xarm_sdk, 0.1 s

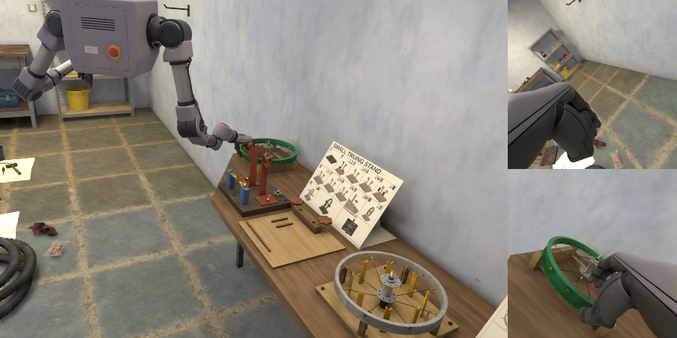R 467 -417 99, 26 -22 -94, 72 -60 34, 45, tips 15 16 124, 23 77 125, 5 76 125, -11 40 66, -27 38 60. L 440 420 362, 0 0 -100, -93 -37 0, 0, tips 21 -44 81, 20 -47 125, 5 -44 74, -11 -40 66, -27 -38 60. Base. Camera -1342 -798 871, 89 16 -42, 21 -98 6
right.set_servo_cartesian([466.5, -417.5, 98.6, 160.0, -0.1, 50.4])
right.set_gripper_position(399)
right.move_thumb(14.9, 16.5, 123.9)
right.move_index(23.2, 76.6, 125.2)
right.move_middle(5.0, 76.4, 124.9)
right.move_ring(-11.3, 40.0, 66.3)
right.move_little(-27.0, 37.6, 59.9)
left.set_servo_cartesian([439.7, 419.9, 361.5, -179.8, -0.1, -68.2])
left.set_gripper_position(0)
left.move_thumb(20.8, -43.9, 80.6)
left.move_index(20.4, -47.3, 124.6)
left.move_middle(5.0, -43.9, 74.1)
left.move_ring(-11.3, -39.9, 66.1)
left.move_little(-27.1, -37.7, 60.0)
base.move(0.0, 0.0, 0.0)

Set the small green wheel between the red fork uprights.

right.set_servo_cartesian([465.2, -419.1, 79.6, 160.0, -0.4, 51.2])
right.move_thumb(15.0, 16.4, 123.9)
right.move_index(23.1, 76.7, 125.2)
right.move_middle(5.0, 77.2, 124.7)
right.move_little(-27.1, 37.7, 59.2)
left.set_servo_cartesian([439.7, 419.8, 361.5, -179.8, -0.1, -68.1])
left.move_thumb(20.8, -44.0, 80.7)
left.move_index(20.1, -47.9, 125.0)
left.move_middle(5.0, -43.4, 74.5)
left.move_ring(-11.1, -39.9, 66.0)
left.move_little(-26.8, -37.0, 60.4)
